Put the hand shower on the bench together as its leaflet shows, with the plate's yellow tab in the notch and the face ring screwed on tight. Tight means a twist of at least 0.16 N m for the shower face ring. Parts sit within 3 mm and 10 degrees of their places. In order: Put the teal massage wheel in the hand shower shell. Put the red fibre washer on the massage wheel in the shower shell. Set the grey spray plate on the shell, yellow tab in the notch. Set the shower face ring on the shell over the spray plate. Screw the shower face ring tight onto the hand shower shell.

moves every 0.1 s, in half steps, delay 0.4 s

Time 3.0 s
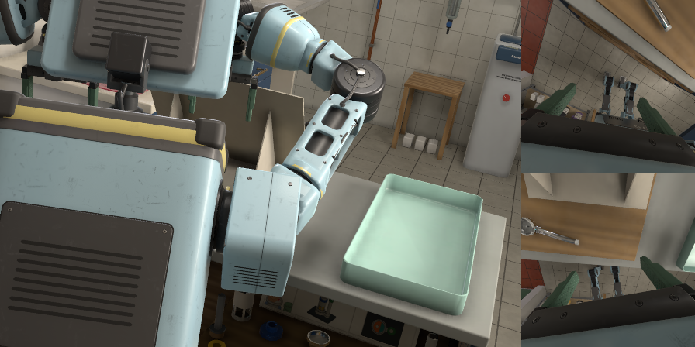C524 R499628603500600500600500494110e561593563 L422626568500600500600500495110e350597564

hold
B502502495
B508506482
B515511464
B522515449
B526517440
B528518437
B526518439
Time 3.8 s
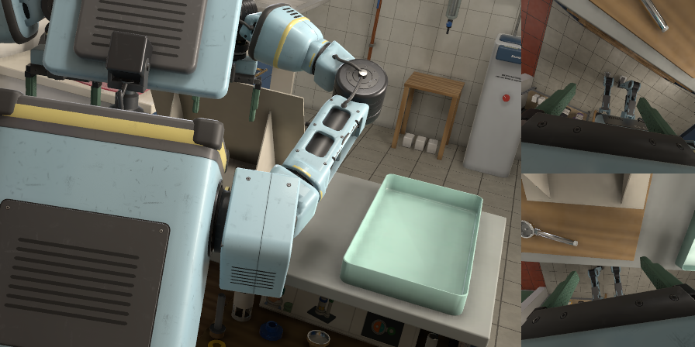C524 R502627603500600500600500491110e561593562 L423626571500600500600500491110e350597568

B522516447
B517512460
B510507476
hold
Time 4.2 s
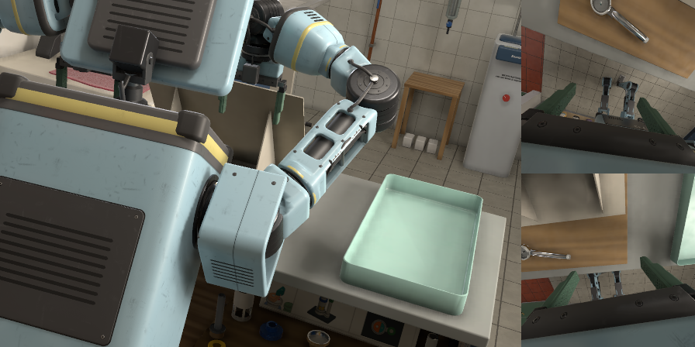C524 R516628606500600500596500473110e567593554 L433626589500600500596500473110e360597597

hold
hold
hold
hold
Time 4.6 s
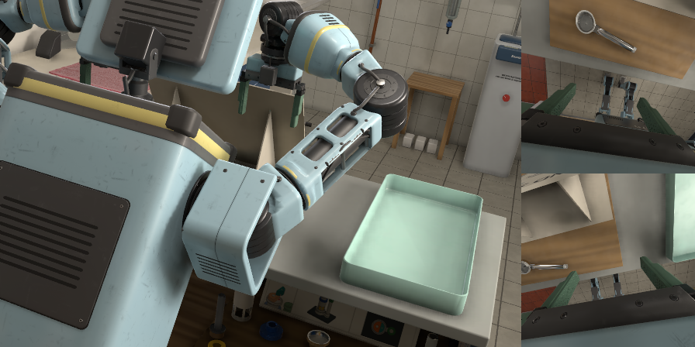C524 R524628607500600499593500463110e570593548 L440626599500600500593500463110e370597617

hold
hold
L496512518
L491528541500500500460
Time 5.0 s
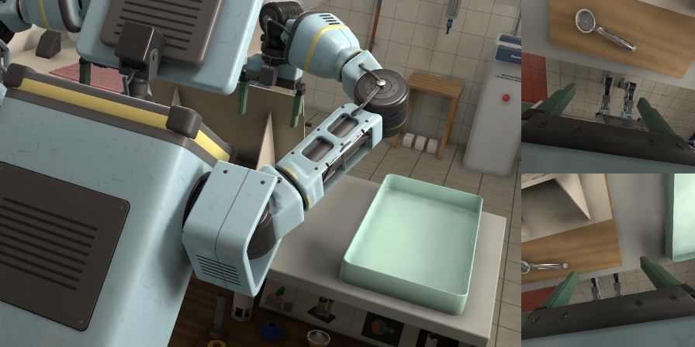C524 R524628606500600500593500463110e570593548 L440626598500600500593500463110e370597616

L486544565500500500460
L483552581500500500460
L480558589500500500460
L479558590501500498460
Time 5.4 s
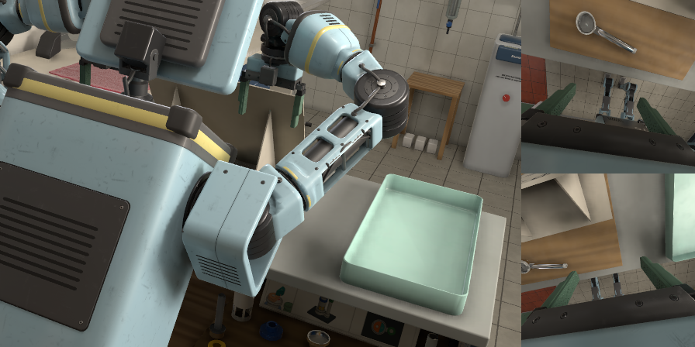C524 R524628606500600500593500463110e570593548 L440628601500600500593500463110e370598617

L481560591501500498472e476542502
L480560593e480538501
L480558593502500501500e486536503
L481558591e492530504
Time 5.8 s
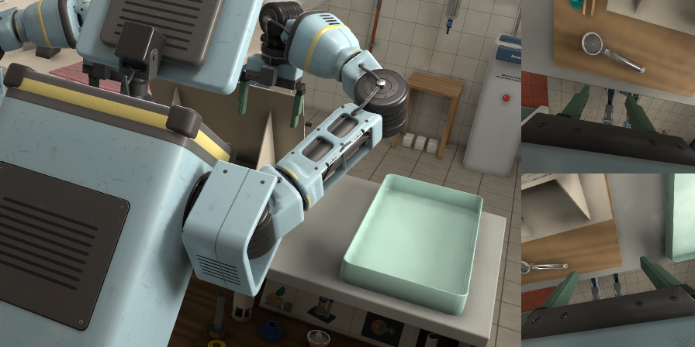C524 R524628606500600500593500463110e570593548 L435640619500600500593500463057e364608619

L481560591
L481560591
L481558591
L482556589
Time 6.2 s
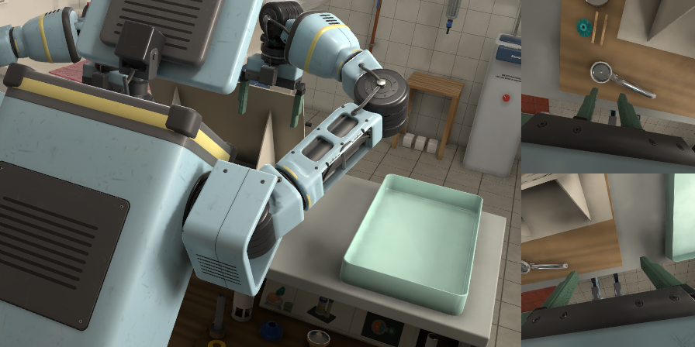C524 R524628606500600500593500463110e570593548 L431653639500600499593500463037e360618620

L487548576
L490540562
L492526544e512504507
L496516528
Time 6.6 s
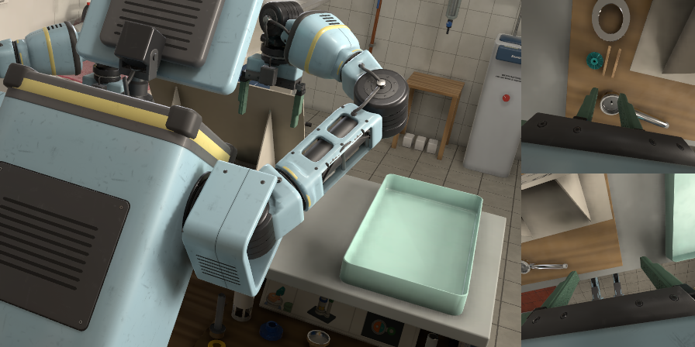C524 R524628606500600500593500463110e570593548 L426666658500600499593500463037e360624621

L499506515
hold
hold
hold
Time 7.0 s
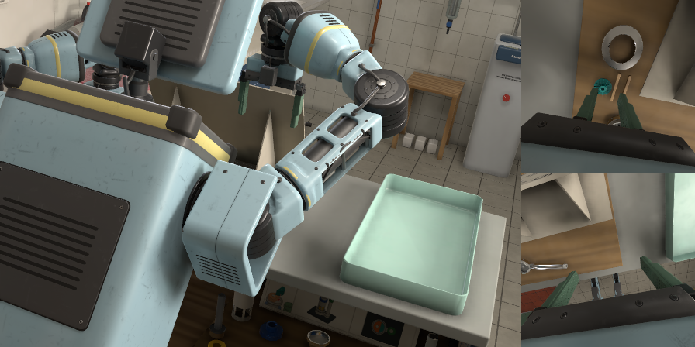C524 R524628606500600500593500463110e570593548 L423674671500600499593500463037e363628624

hold
L493514491
L485528484
L486534486
L493532491
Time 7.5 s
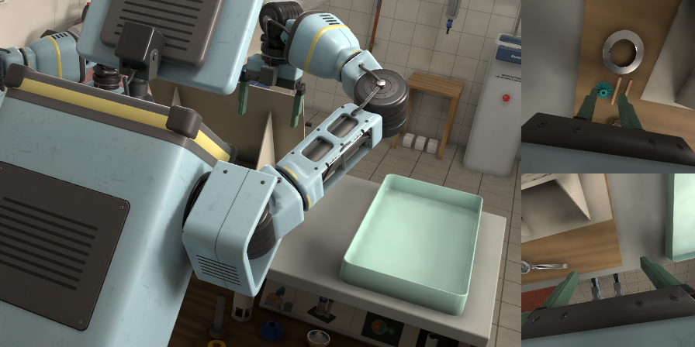C524 R524628606500600500593500463110e570593548 L423675672500600500593500463037e364628624

L499528497
L500524500
L500514500
hold
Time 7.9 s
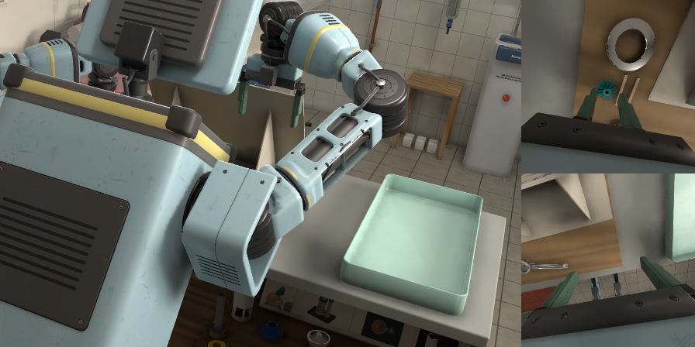C524 R524628606500600500593500463110e570593548 L421680669500600500593500463037e361630622

hold
L500500500501500498475
hold
hold
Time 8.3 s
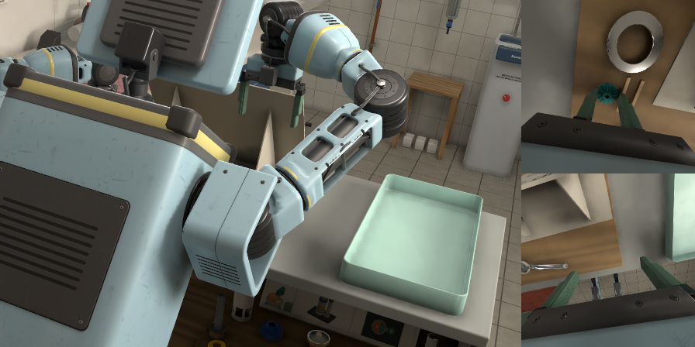C524 R524628606500600500593500463110e570593548 L421685669500600500593500463037e360632622

hold
hold
hold
L500478500499500502495
L501454498
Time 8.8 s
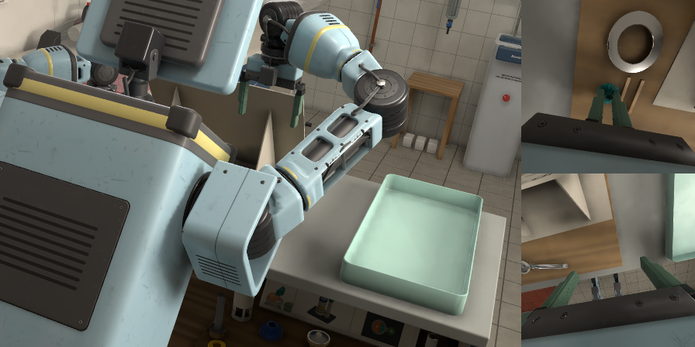C524 R524628606500600500593500463110e570593548 L420685669501600500593500463015e360632622

L507436486e501470498
L514434469
L524454443
L534482421
L533496423
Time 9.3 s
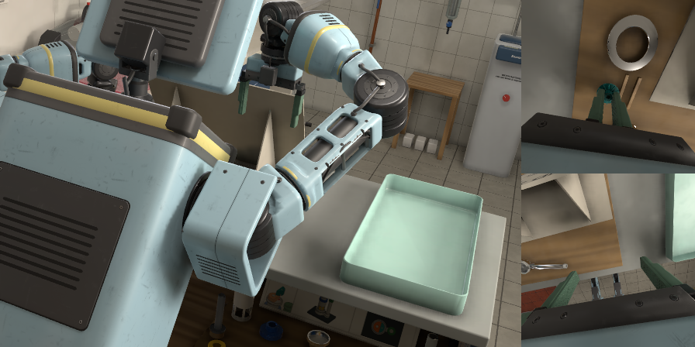C524 R524628606500600500593500463110e570593548 L421680669500600500593500463015e360631622

L526502435
L520504452
L513504471
L507502486
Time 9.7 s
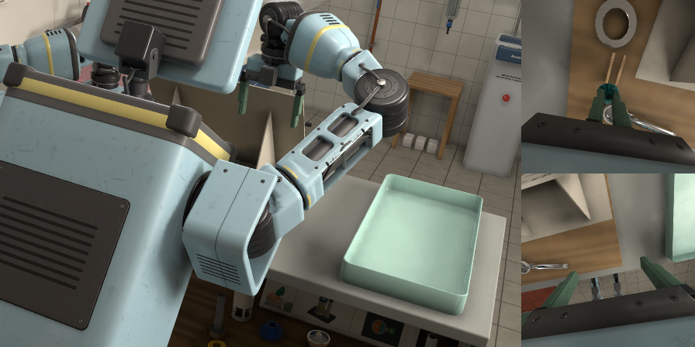C524 R524628606500600500593500463110e570593548 L426670657500600500593500463015e359626621

hold
hold
hold
hold
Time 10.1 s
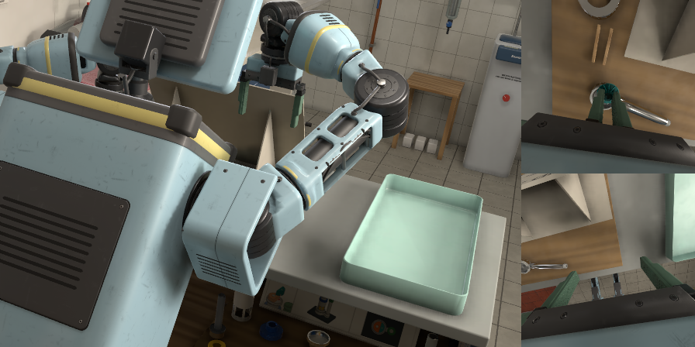C524 R524628606500600500593500463110e570593548 L430670646500600500593500463015e359626621

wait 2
Re500502500 L492514488e488498493
L483528477
L480530473
L483528477
L491524484
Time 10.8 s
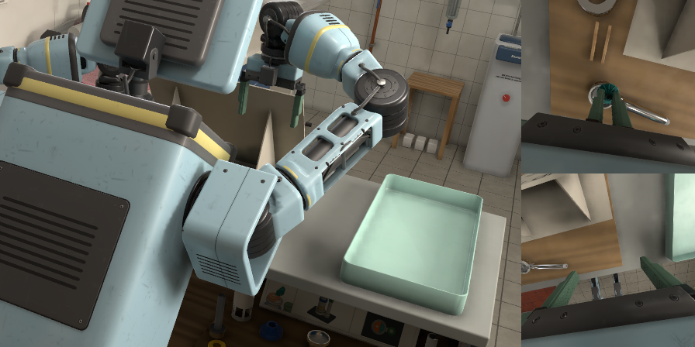C524 R524628606500600500593500463110e570593548 L431670646500600500593500463015e359626621

L496520492
L498518499
L498518499
L500518500
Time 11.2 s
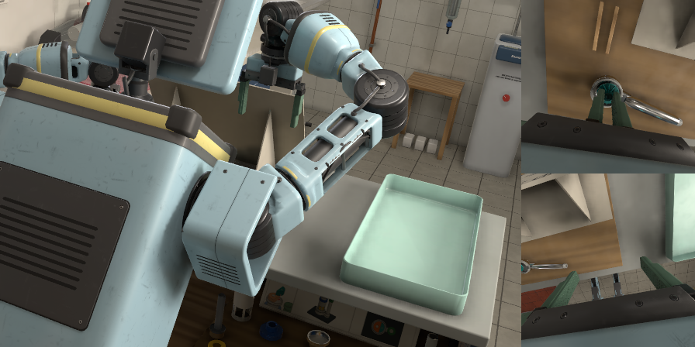C524 R524628606500600500593500463110e570593548 L428676641500600500593500463015e354628619

L500516500
hold
L500502500
hold
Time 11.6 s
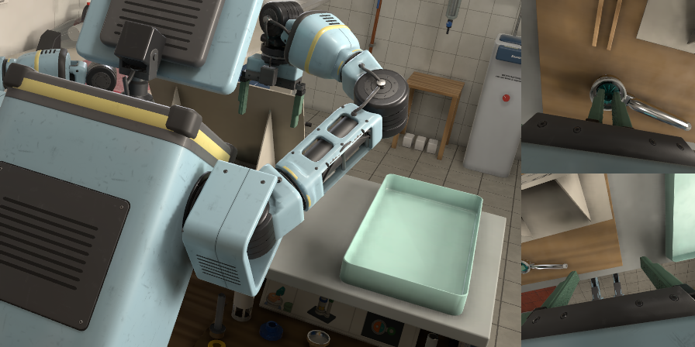C524 R524628606500600500593500463110e570593548 L427680640500600500593500463015e353630618

hold
L500500500500500500510
L500500500500500500505
hold
hold
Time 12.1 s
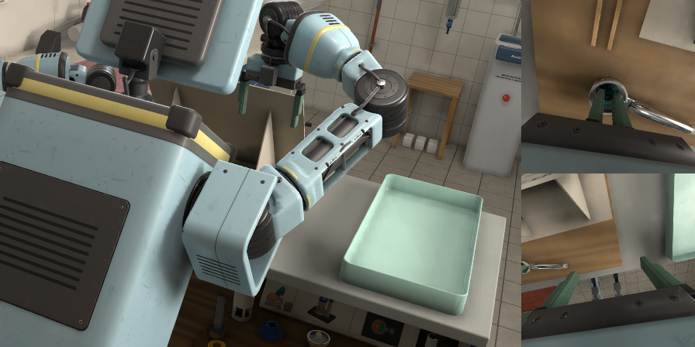C524 R524628606500600500593500463110e570593548 L427683640500600500593500463015e353631618

L500488500
L500468500
L501448496
L497432490
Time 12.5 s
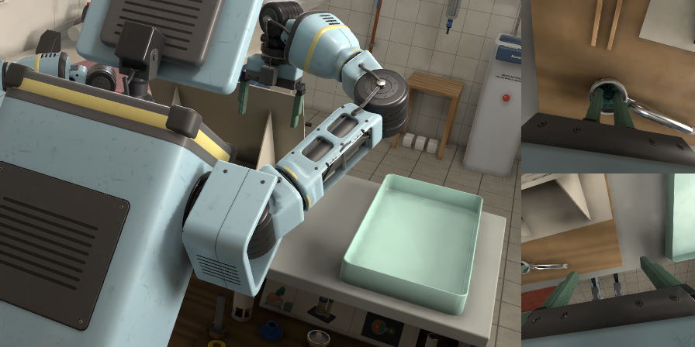C524 R524628606500600500593500463110e570593548 L427683640500600500593500463020e353631618

L496430483e496470494
L494440476e495468492
L494456476e494482493
L494470483e495492496
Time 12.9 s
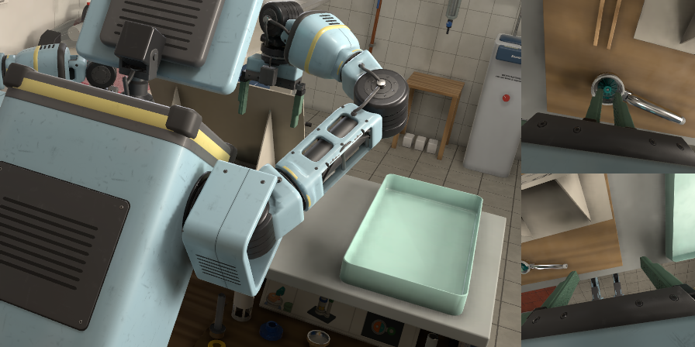C524 R524628606500600500593500463110e570593548 L427675639500600500593500463020e353629618

L497482490e497490497
Le498498499
hold
hold
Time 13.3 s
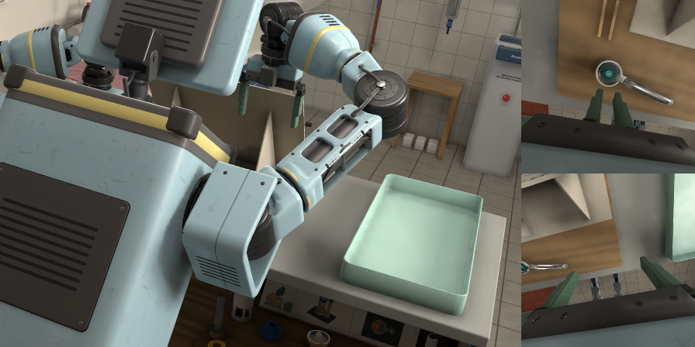C524 R524628606500600500593500463110e570593548 L425662634500600501593500463020e352623617

L500500500
R500496500e501508503 L500496500
R500488500e502514511 L500486500e503504503
R500476500e503510514 L500476500e505502504
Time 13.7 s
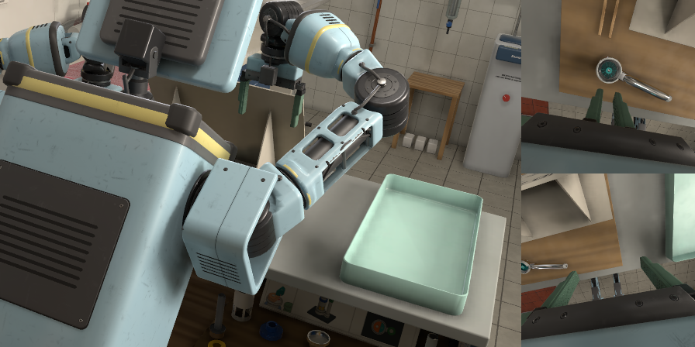C524 R524628606500600500593500463110e570592548 L425661633500600500593500463020e352622617

R500464500e501498513 L502466501e505492504
R499456497e499490515 L500456500501500498500e507486503
R499448497503500499500e495482513 L500448500e507478503
R500452500e495478509 L500452500e508474501
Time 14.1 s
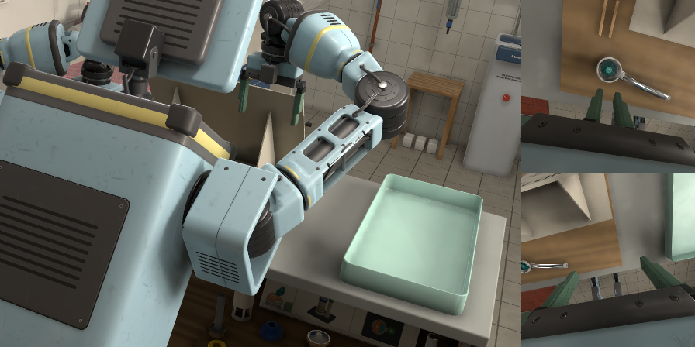C524 R524627606500600500593500463110e570594549 L425660633500600500593500463020e352623617

R500460500500500500500e496476505 L500460500e506474500
R500460500e494472504 L500462500e504470500
R500460500e495470502 L500462500e503470497
R500460500e496468500 L500460500502500501500e503468497
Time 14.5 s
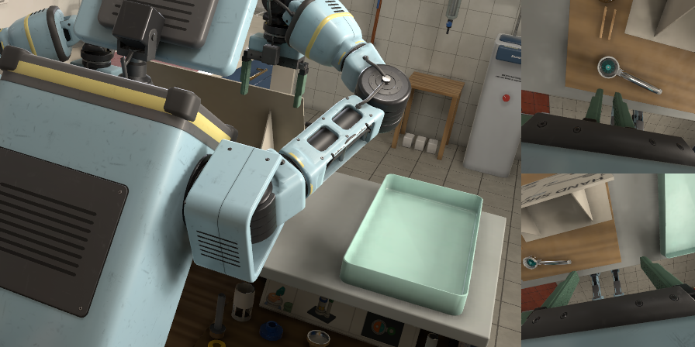C524 R524615606500600501593500463110e570592552 L425648633501600501593499463020e354620617

R498454499e494464500 L500452500e503462497
R498458499e494464498 L501456498e504464495
R501456498e493464497 L501456498e504464495
R501456498503500499500e493464495 L500458500e503464493
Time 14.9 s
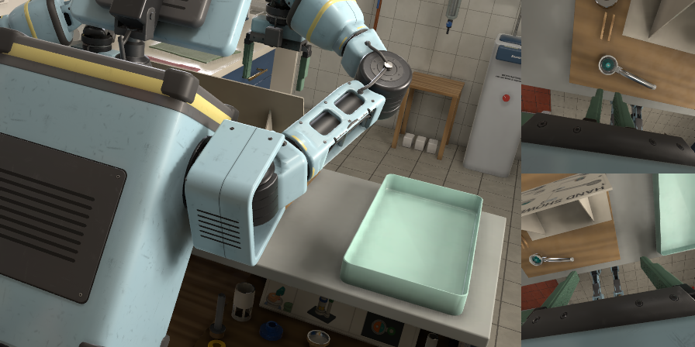C524 R524606606500600501593500463110e569586553 L425639633501600501593500463020e355613617

R500458500e491462495 L500458500e501464492
R498458499e490460492 L500458500501500498500e502462490
R498464499e490464492 L500464500e502466490
R500466500e490464492 L500466500e504468489
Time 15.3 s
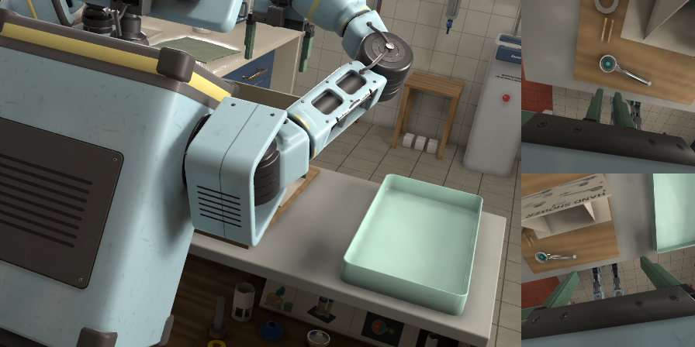C524 R524596605500600501593500463110e567577553 L425629633501600501593500463020e356605616

R502464501e487462489 L500464500e505466487
R501466503e483460487 L502466501e506464485
R501478503497500501500e483468487 L502478501499500502500e506470483
R500492504e486480491 L502490501e507486486
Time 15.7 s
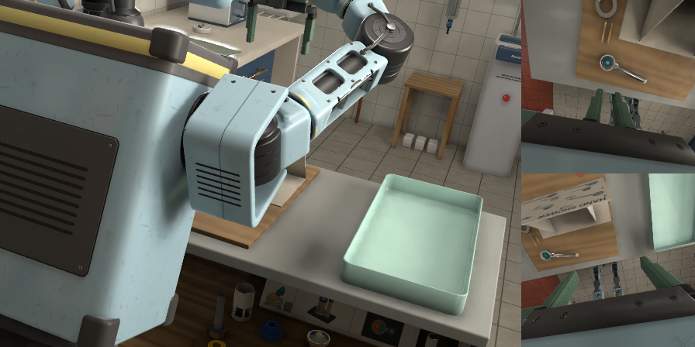C524 R524587605501600502593500463110e565569551 L425620633501600501593499463020e356597614

R502504507497500501500 L501502503497500501500e507504494
L499508502e504512501
hold
hold
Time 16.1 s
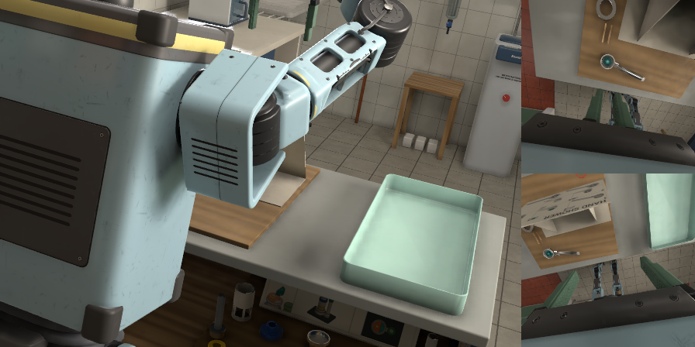C524 R524580606500600501593500463110e562561548 L425614633501600501593500463020e358590611

R500494496
hold
B500500497
B500500491
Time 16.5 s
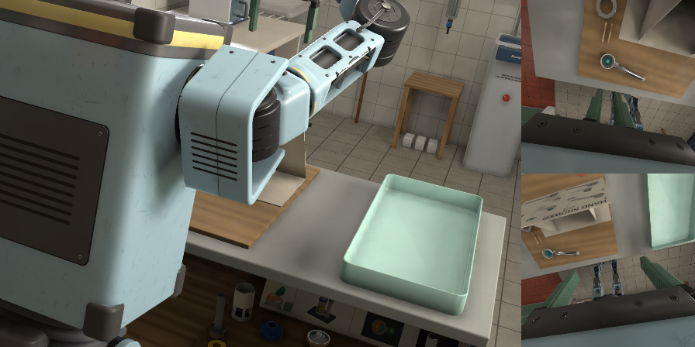C524 R524582607500600499593500463110e561561548 L425615634500600500593500463020e359591611

B499500483
B499501476
L501498498 B499501469
B499501462
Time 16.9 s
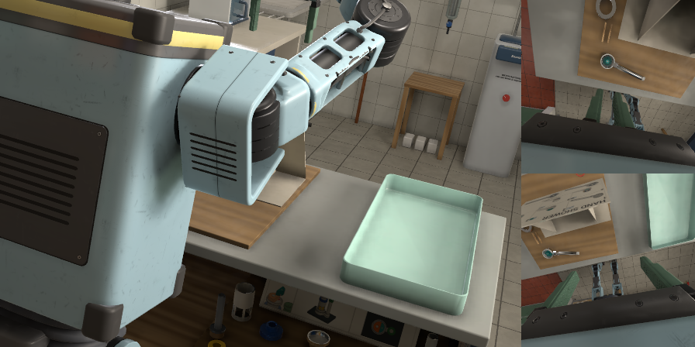C524 R525582606500600499593500462110e562561548 L426615634500600500593500463020e359591611

B499502455
B499502450
B499502445
B499502439
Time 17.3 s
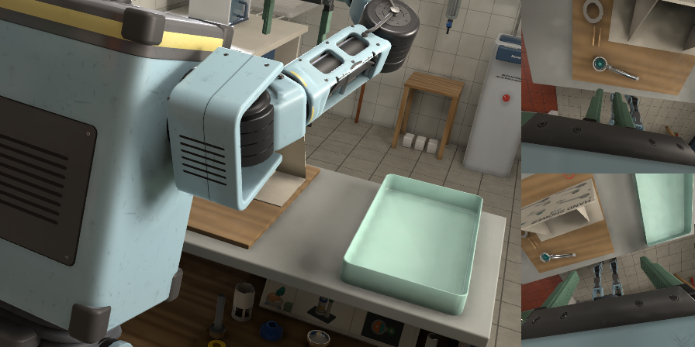C524 R531582600500600500590500456110e564561540 L434615635500600500590500456020e366590617

B499502434
B498502430
B498502427
B498503424
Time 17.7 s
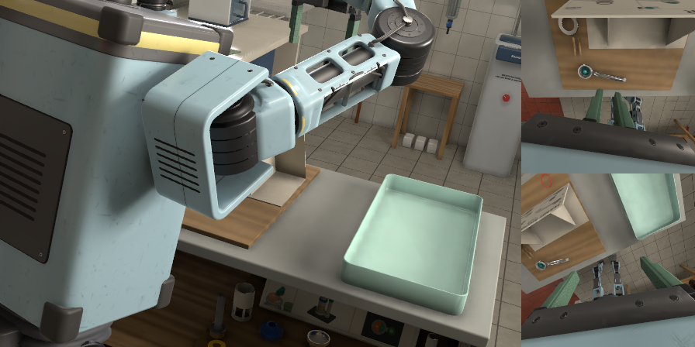C524 R545582584500600500581500441110e567561522 L456615635500600500581500441020e383591628

B498503421
B498503419
B498502419
B498502418
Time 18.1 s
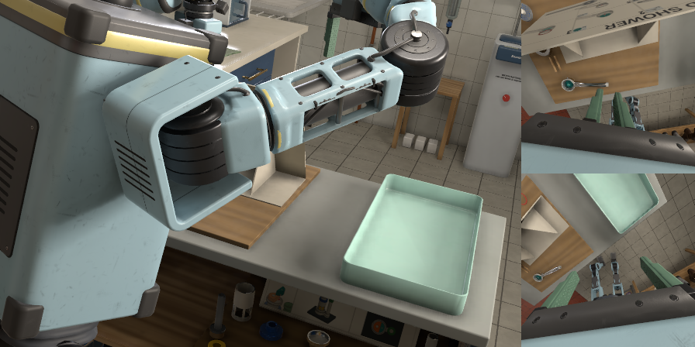C524 R557582565500600500568500427110e566561496 L479615631500600500568500427020e409591639

B499503418
B499503419
B498503421
B498503422
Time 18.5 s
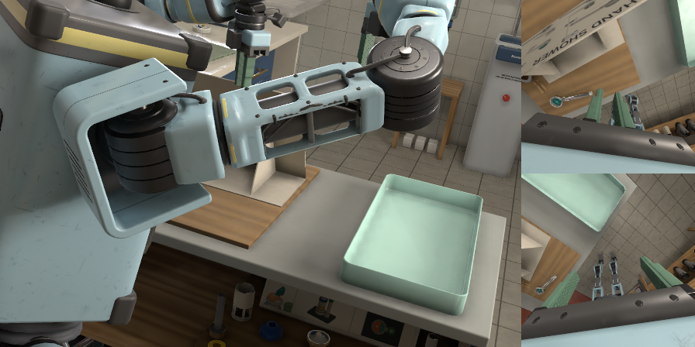C524 R568582532500600500545500411110e558561467 L511615618500600500545500411020e442590644

B498502425
B498502428
B498502433
B499502437
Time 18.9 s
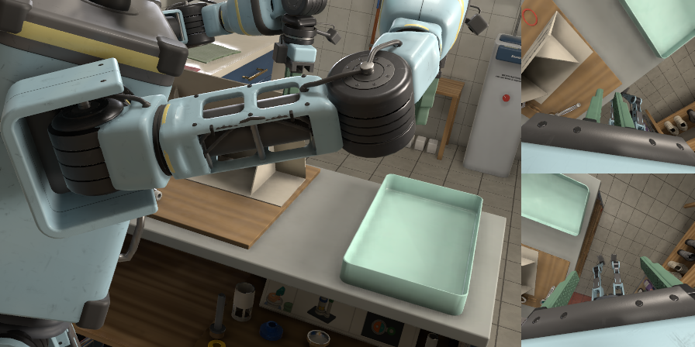C524 R569582502500600500522500402110e544561441 L536615599500600500522500402020e475590642

B499502441
B499502446
B499502453
B499501459
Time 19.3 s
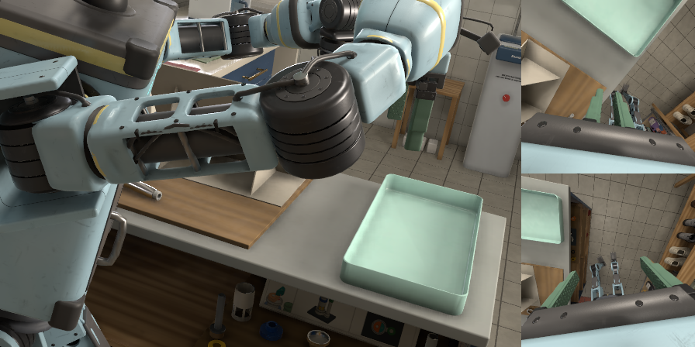C524 R564582476500600500500500400110e526561421 L552615578500600500500500400020e503590632

B499501465
B499501472
B499501479
B500500487
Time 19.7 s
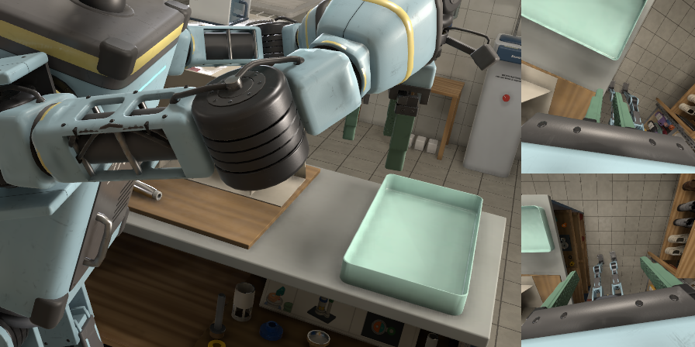C524 R557582458500600500484500401110e510561410 L562615560500600500484500401020e523590621

B500500494
hold
hold
L504502525500498500500e485486522
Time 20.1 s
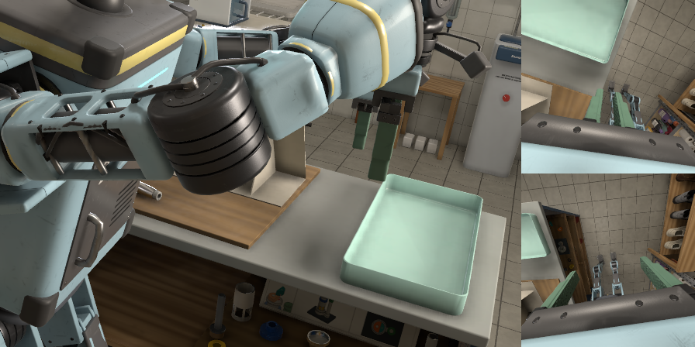C524 R552582449500600500476500403110e500560405 L565615551500600500477500403020e532590614

L511504551500496500494e471472545
L516506578500492500500e457468559
L519510599500490500500e449484562
L522510608500490500500e445496561
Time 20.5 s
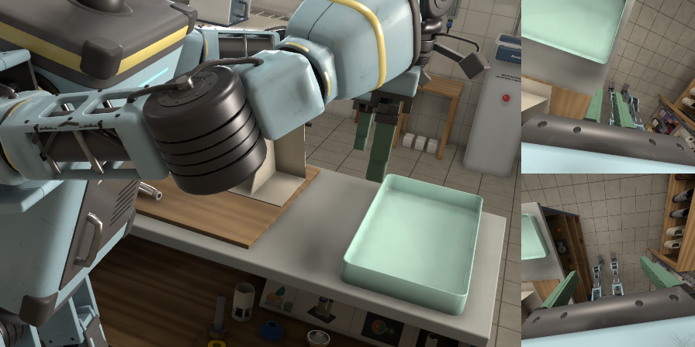C524 R552582449500600500476500403110e499560404 L565615551500600500476500403020e534590613

L523512609500490500500
L523510609500488500500
L522508608500488500500
L521510610501490498500
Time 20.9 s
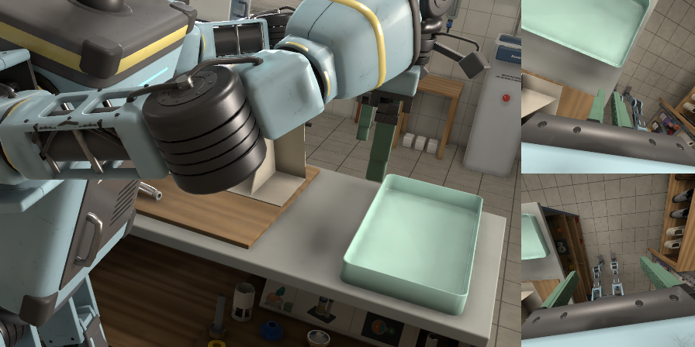C524 R552581449500600500476500403110e499560404 L569616570500600500482500402014e525585625

L521512610501490498500
L519516610502488501500
L513520609502488501500
L504526608501488498500
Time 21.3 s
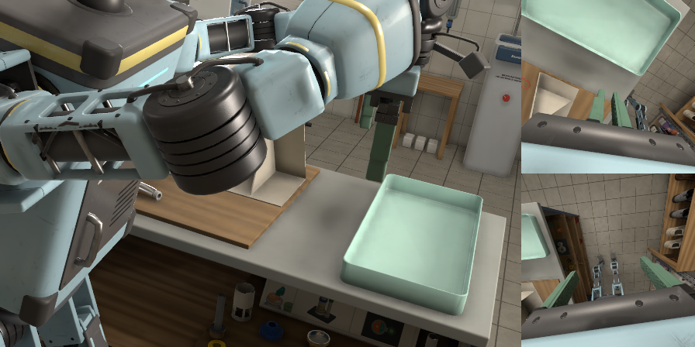C524 R552581449500600500476500403110e499560404 L573619594500600499490499400014e514586635

L496532607501488498500
L486542601500488500500
L477550596500488500500
L468556591503488499500
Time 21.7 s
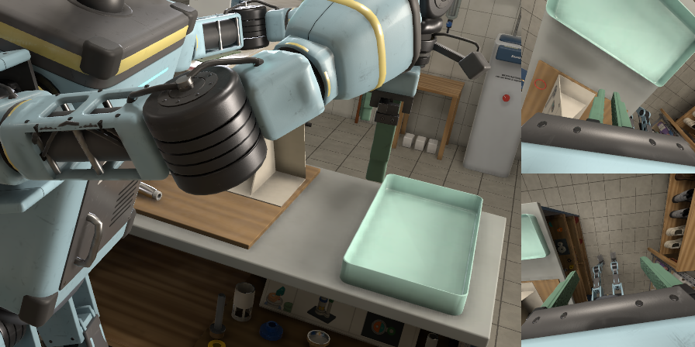C524 R552582448500600500476500403110e499560404 L576623618499600500499500400014e507587640

L462560586503486499500
L455562579500486500500
L452566576500488500500
L451568574500488500500
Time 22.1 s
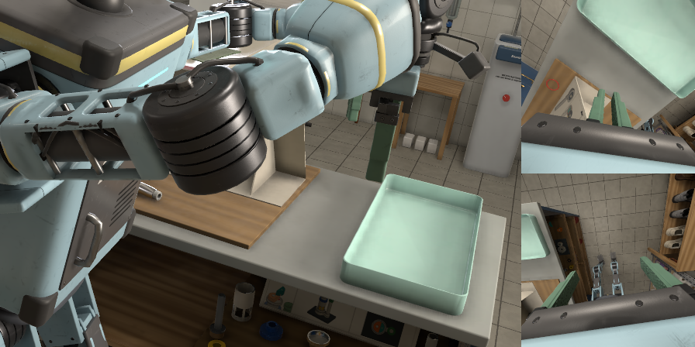C524 R552582449500600500476500403110e499560404 L573631638500600499507499400014e498587645

L449568573500488500500
L449568575500488500500
L449566575500488500500
L449566573500488500500
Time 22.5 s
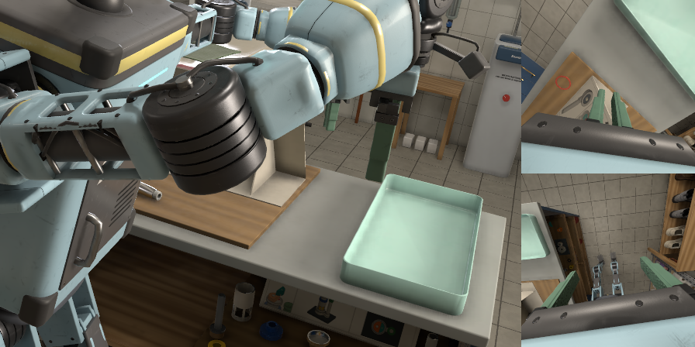C524 R552582449500600500476500403110e499560404 L562647658500600500518500402014e488587649

L453564570500488500500
L460554562500490500500
L467546549503492499500
L477534534503494499500
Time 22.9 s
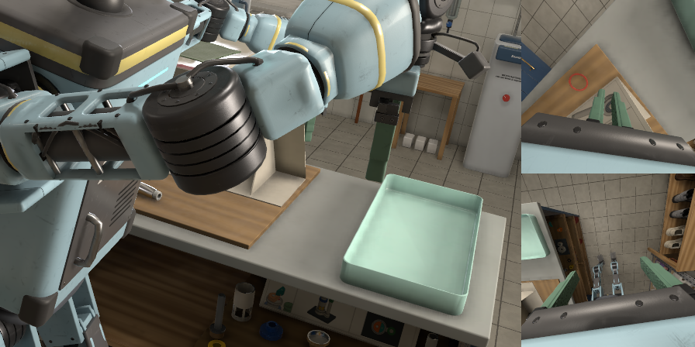C524 R552582449500600500476500403110e499560404 L551662675500600500527500404014e482585651

L485520522
L491508512500498500500
L497502503
hold
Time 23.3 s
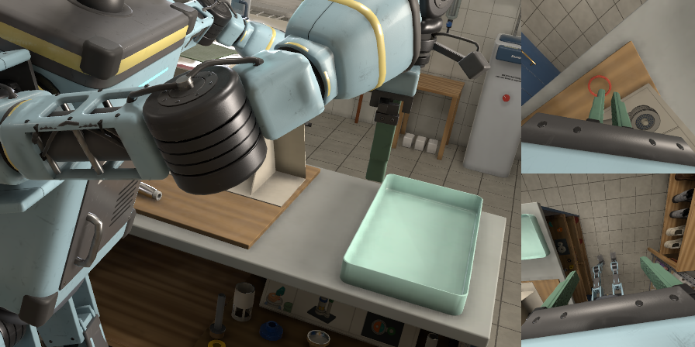C524 R552582449500600500476500403110e499560404 L543672686500600500534500406014e482587650

hold
hold
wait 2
L501500498
hold
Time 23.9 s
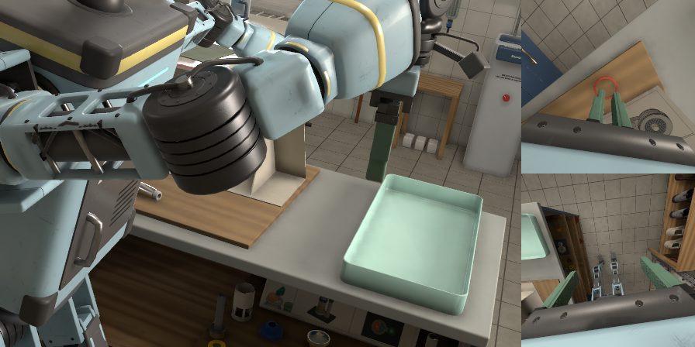C524 R552582449500600500476500403110e499560404 L541675689500600500535500406014e483588650

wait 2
L495518502
L490534503
L493538502
L496536500
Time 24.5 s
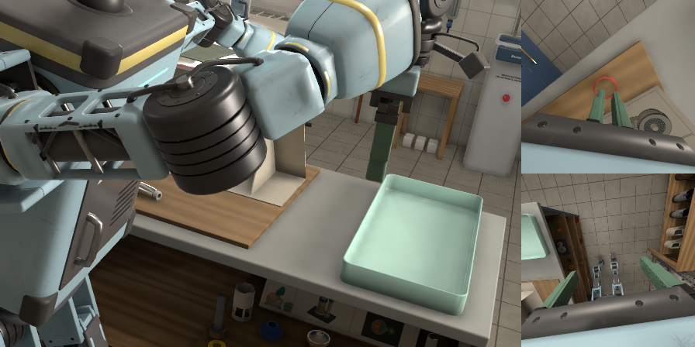C524 R552582449500600500476500403110e499560404 L541675689500600500535500406014e483588650

L497530501
L500524500
L500514500
L500506500500500500512
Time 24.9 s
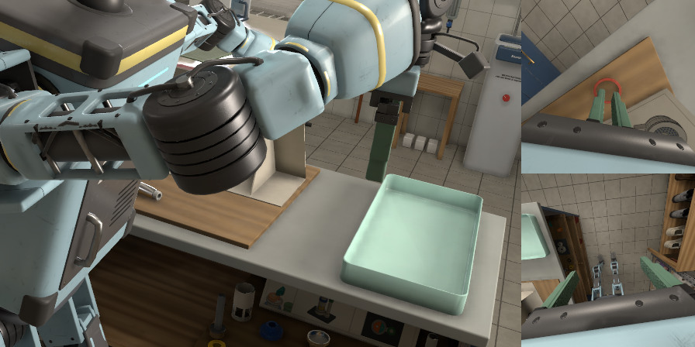C524 R552582449500600500476500403110e499560404 L539682690500600500535500406014e485589650

hold
hold
hold
hold
